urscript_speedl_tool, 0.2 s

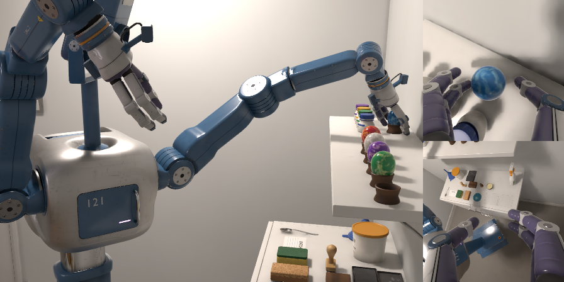R -99 133 812, 54 81 24, 7 24 -97, 48, tips 0 -33 146, 12 32 147, -12 32 147. L 535 268 1358, 48 84 27, 24 17 -96, 80, tips 0 44 145, 12 -62 147, -12 -45 146. Camera 1582, 0 22 97, 100 1 0

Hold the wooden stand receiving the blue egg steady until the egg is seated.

speedl(in_tool([0.000, 0.000, 0.000, 0.00, 0.00, 0.00]), a=5) # right
rq_move(156) # right
set_thumb([0.000, 0.000, 0.000]) # right
set_index([0.000, 0.000, 0.000]) # right
set_middle([0.000, 0.000, 0.000]) # right
speedl(in_tool([0.000, 0.000, 0.000, 0.00, 0.00, 0.00]), a=5) # left
rq_move(102) # left
set_thumb([0.000, 0.000, 0.000]) # left
set_index([0.000, 0.027, 0.000]) # left
set_middle([0.000, 0.006, 0.000]) # left
